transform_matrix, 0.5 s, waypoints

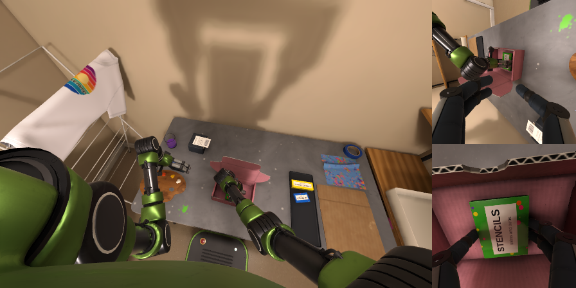R 431 -25 780, 7 0 -100, 7 100 0, 79, tips 0 -50 145, 12 46 146, -12 47 147. L 411 245 1021, 0 -77 -64, 11 63 -76, 39, tips 0 29 145, 12 -27 146, -12 -28 146. Base. Camera 102 16 1785, 54 11 -83, 21 -98 0
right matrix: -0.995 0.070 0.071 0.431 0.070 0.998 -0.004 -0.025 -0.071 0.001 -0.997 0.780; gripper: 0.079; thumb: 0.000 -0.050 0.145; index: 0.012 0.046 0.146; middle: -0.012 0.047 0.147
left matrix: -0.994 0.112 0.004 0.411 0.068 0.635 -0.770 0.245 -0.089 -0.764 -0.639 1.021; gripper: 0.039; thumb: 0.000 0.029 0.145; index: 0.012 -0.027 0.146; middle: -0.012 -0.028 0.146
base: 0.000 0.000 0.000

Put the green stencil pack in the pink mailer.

right matrix: -0.994 0.070 0.079 0.431 0.070 0.998 -0.008 -0.025 -0.080 -0.003 -0.997 0.780; gripper: 0.096; thumb: 0.000 -0.060 0.145; index: 0.012 0.057 0.146; middle: -0.012 0.056 0.147
left matrix: -0.993 0.115 0.007 0.411 0.068 0.636 -0.769 0.245 -0.093 -0.763 -0.639 1.021; thumb: 0.000 0.030 0.146
base: -0.001 0.000 0.000
